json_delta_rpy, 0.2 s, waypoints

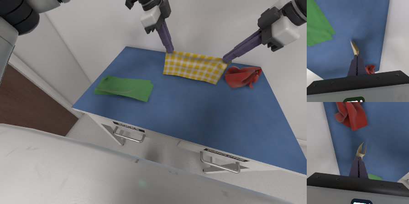R 583 -173 911, 26 38 -89, -97 9 -24, 2. L 596 58 911, 18 -42 -89, 97 -9 24, 2. Base. Head 14 54. Camera 141 18 1144, 57 14 -81, 25 -97 0

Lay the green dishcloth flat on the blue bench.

{"right": {"position": {"x": -9.2, "y": 3.5, "z": -21.5}, "rotation": {"roll": -0.2, "pitch": 0.3, "yaw": 0.0}, "grip": 0.03}, "left": {"position": {"x": -8.5, "y": 5.1, "z": -21.5}, "rotation": {"roll": 0.4, "pitch": -2.1, "yaw": 0.0}, "grip": 0.03}, "head": {"pan": -0.1, "tilt": 0.0}}
